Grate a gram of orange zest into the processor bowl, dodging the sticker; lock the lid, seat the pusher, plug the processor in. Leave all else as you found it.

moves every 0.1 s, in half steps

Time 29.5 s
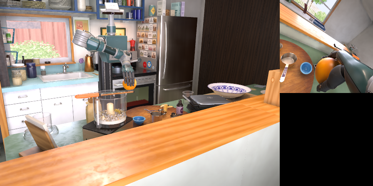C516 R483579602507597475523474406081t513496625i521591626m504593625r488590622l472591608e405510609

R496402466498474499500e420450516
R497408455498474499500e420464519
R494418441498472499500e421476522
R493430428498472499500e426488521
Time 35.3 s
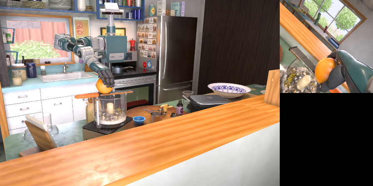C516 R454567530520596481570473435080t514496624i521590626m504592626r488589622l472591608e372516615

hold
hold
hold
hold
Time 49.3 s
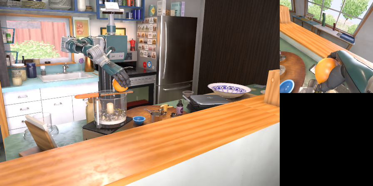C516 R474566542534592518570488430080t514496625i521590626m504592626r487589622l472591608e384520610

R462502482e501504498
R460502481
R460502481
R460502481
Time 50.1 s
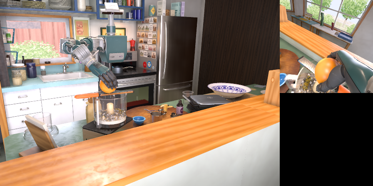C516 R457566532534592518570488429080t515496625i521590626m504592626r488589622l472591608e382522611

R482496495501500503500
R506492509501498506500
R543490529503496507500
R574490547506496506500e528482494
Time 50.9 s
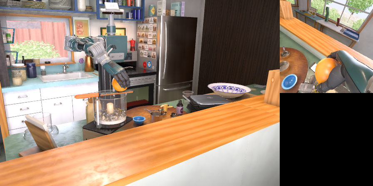C516 R474566542526593525573498432080t514496625i521590626m504592626r487589622l472591608e390517609

R485506497
R469502489
R463502483
R463502480
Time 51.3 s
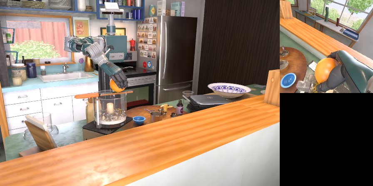C516 R470566539526593525573497432080t515496625i521590626m504592626r487589622l472591608e389519609

R460502481
R458502480
R458502480
R460502481
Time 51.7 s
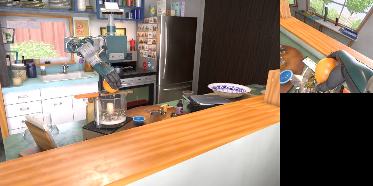C516 R461566534526593525573498432080t515496625i521590626m504592626r488589622l472591608e389520609

R460502481
R462502485
R474502492
hold
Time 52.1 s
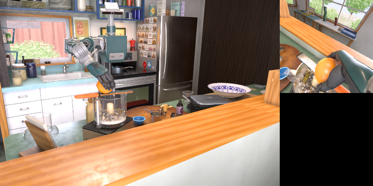C516 R454566530526593525573497432080t515496625i521590626m504592626r488589622l472591608e390522609

hold
Ri498485500r502495500
hold
hold
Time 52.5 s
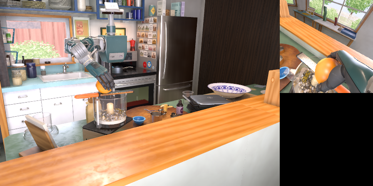C516 R454566530526593525573498432080t515496625i521590626m504592626r488589622l472591608e390522609

hold
hold
hold
hold
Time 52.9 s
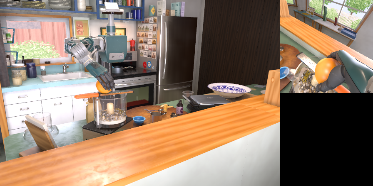C516 R454566530526593525573498432080t515496625i521590626m504592626r488589622l472591608e390522609

hold
hold
hold
hold
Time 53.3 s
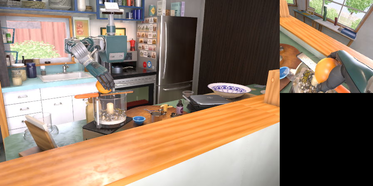C516 R454566530526593525573498432080t515496625i521590626m504592626r488589622l472591608e390522609

hold
hold
hold
hold
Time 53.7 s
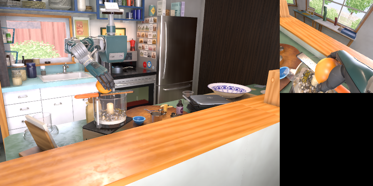C516 R454566530526593525573498432080t515496625i521590626m504592626r488589622l472591608e390522609

hold
hold
hold
hold
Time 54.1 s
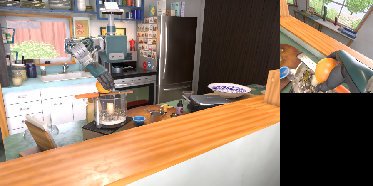C516 R454566530526593525573498432080t515496625i521590626m504592626r488589622l472591608e390522609

hold
hold
hold
hold
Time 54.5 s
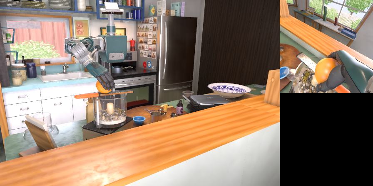C516 R454566530526593525573498432080t515496625i521590626m504592626r488589622l472591608e390522609

hold
hold
hold
hold
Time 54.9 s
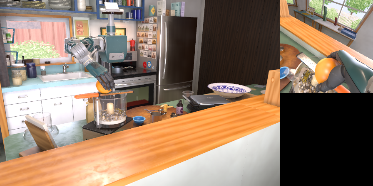C516 R454566530526593525573498432080t515496625i521590626m504592626r488589622l472591608e390522609

hold
hold
hold
hold
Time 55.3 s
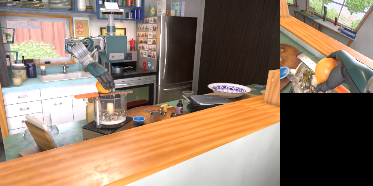C516 R454566530526593525573498432080t515496625i521590626m504592626r488589622l472591608e390522609

hold
hold
hold
hold
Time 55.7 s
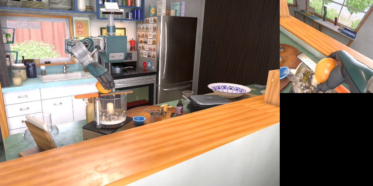C516 R454566530526593525573498432080t515496625i521590626m504592626r488589622l472591608e390522609

hold
hold
hold
hold
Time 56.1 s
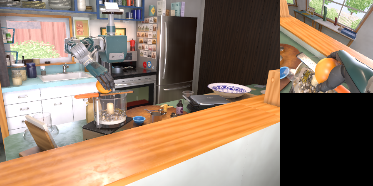C516 R454566530526593525573498432080t515496625i521590626m504592626r488589622l472591608e390522609

hold
hold
hold
hold
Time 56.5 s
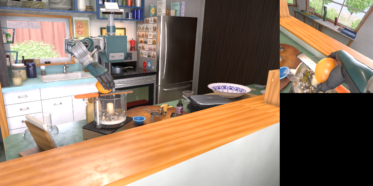C516 R454566530526593525573498432080t515496625i521590626m504592626r488589622l472591608e390522609

hold
hold
hold
hold
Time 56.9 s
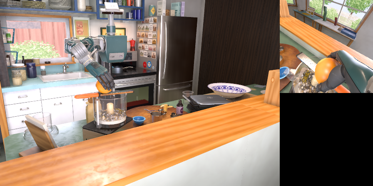C516 R454566530526593525573498432080t515496625i521590626m504592626r488589622l472591608e390522609

hold
hold
hold
hold
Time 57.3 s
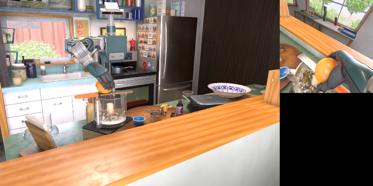C516 R454566530526593525573498432080t515496625i521590626m504592626r488589622l472591608e390522609

hold
hold
hold
hold
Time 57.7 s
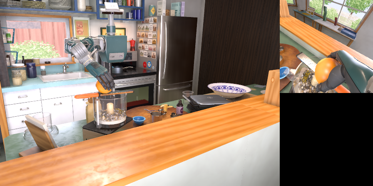C516 R454566530526593525573498432080t515496625i521590626m504592626r488589622l472591608e390522609

hold
hold
hold
hold
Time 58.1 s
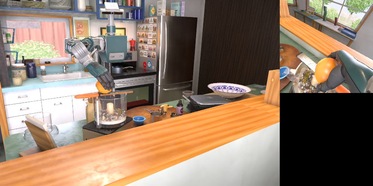C516 R454566530526593525573498432080t515496625i521590626m504592626r488589622l472591608e390522609

hold
hold
hold
hold
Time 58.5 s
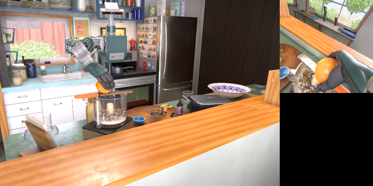C516 R454566530526593525573498432080t515496625i521590626m504592626r488589622l472591608e390522609

hold
hold
Rt497520502i499485500m501493500
hold
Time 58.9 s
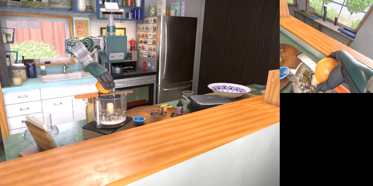C516 R454566530526593525573498432080t515496625i521590626m504592626r488589622l472591608e390522609

hold
hold
hold
hold
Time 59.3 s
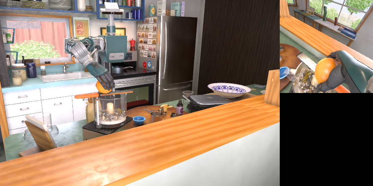C516 R454566530526593525573498432080t515496625i521590626m505592626r488589622l472591608e390522609

hold
hold
hold
R506496509501500503500
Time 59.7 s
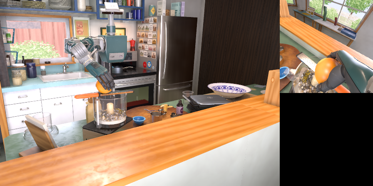C516 R454566530526593525573498432080t515496625i521590626m505592626r488589622l472591608e390522609

R517490514502498504500
R545490530504496505500e524486497
R572490548503496507500t500520502i498486500r500496500e520482499
R585494556498498506500e516484498
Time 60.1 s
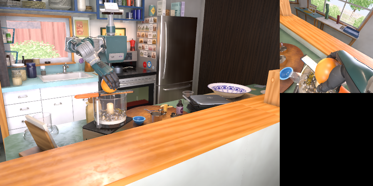C516 R460566533523593528574502433080t512496624i521590626m505592626r488590622l472591608e392519609

R579500555496500507500e516486498
R551506536495500504500t502520502e512494501
R519510515496500502500
R488506497
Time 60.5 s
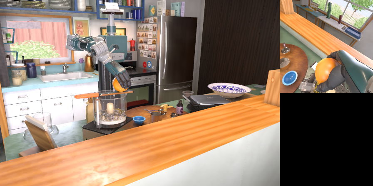C516 R474567542519595525574503433080t514496625i521590626m505592626r488590622l472591608e393516609

R472504488
R462504482
R460504481
R458504480
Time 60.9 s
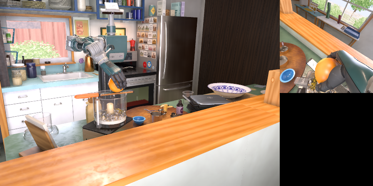C516 R468566538519595525574503433080t516496625i521590626m505592626r488589622l472591608e392518609

R458504480
R456504480
R456504480
R457504481
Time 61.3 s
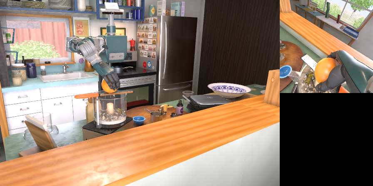C516 R459566533519595525574503433080t516496625i521590626m505592626r488589622l472591608e392519609

R462502485
R480496494498500503500
R505490511t497520502r502495500e503486499
R541490532494500506500
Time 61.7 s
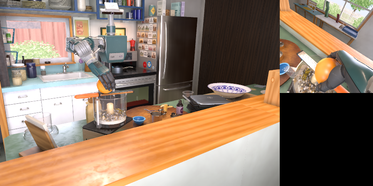C516 R455566531518595524574503433080t515496625i521590626m505592626r488589622l472591608e392519609

R571490549493500507500
R585494556492500509500
R581500551491500506500
R552508534495500504500
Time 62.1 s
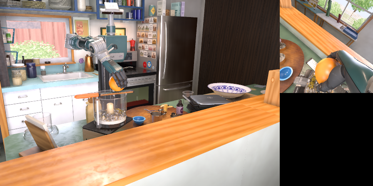C516 R470565539513597519574504433080t514496625i521590626m505592626r488590622l472591608e392514609

R517510514
R487506498e503502499
R469504489
R462504482499500502500t500520502m499493499r501496500
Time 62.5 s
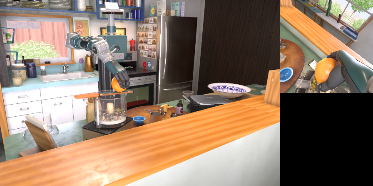C516 R472567540512598518574503433080t514496625i521590626m505592626r488590622l472591608e392514609

R462504482
R460504481
R458504480
R456504480
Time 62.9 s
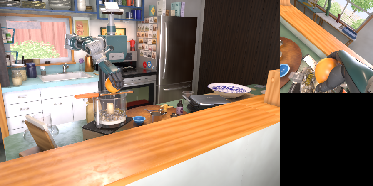C516 R464567536512598518574503433080t515496625i521590626m504592626r488590622l472591608e391516609

R457504481
R457504481
R462502482
R480496494499500502500
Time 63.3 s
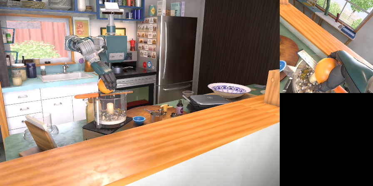C516 R455566531512598518574503433080t515496625i521590626m504592626r488590622l472591608e390517609

R508490510496500502500e503486499
R542490530494500506500
R572490550493500507500
R587496558492500509500
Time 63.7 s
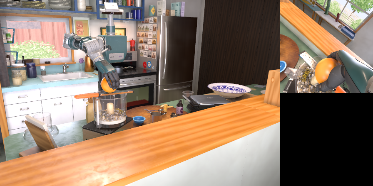C516 R462566535509599514574503433080t515496625i521590626m504592626r488590622l472591608e390514610

R580500553491500506500
R550506533495500504500
R516510516
R488508497499500502500
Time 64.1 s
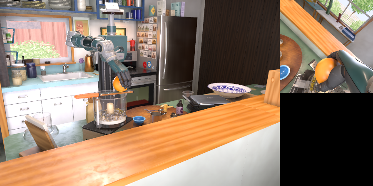C516 R474567542505599510574503433080t515496625i521590626m504592626r488590622l472591608e393512609

R470504487e498506499
R463504483e494504501
R460504481
R458504480
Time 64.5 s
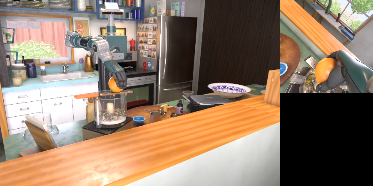C516 R468567538505599510574503433080t515496625i521590626m504592626r488590622l472591608e391512610

R458504480
R456504480
R456504480t497520502m501493500
R457504481
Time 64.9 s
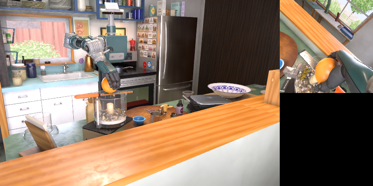C516 R459567533505599510574503433080t516496625i521590626m504592626r488590622l472591608e389514610

R462504482
R473504489
hold
hold
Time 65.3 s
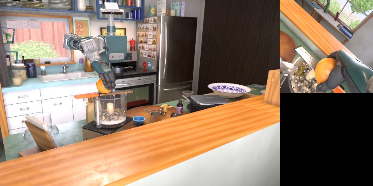C516 R454567530505599510574503433080t515496625i521590626m505592626r488590622l472591608e388515610

hold
hold
hold
hold
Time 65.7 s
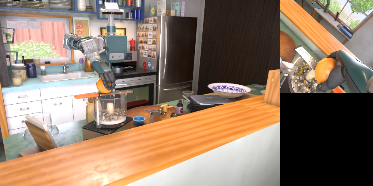C516 R454567530505599510574503433080t515496625i521590626m505592626r488590622l472591608e388515610

hold
hold
hold
hold
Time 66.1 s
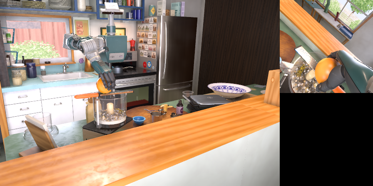C516 R454567530505599510574503433080t515496625i521590626m505592626r488590622l472591608e388515610

hold
hold
hold
hold
